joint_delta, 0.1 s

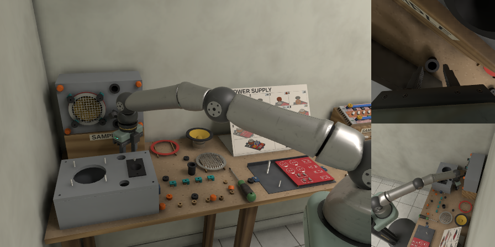R joints 16 78 4 32 -5 68 3, 758 -190 75, 5 -2 -100, -28 -96 0, 45. Torso joints 566. Base. Camera 295 597 670, 26 -85 -45, -95 -31 4

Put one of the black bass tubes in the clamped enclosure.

R500506500499500493500500 B500500500
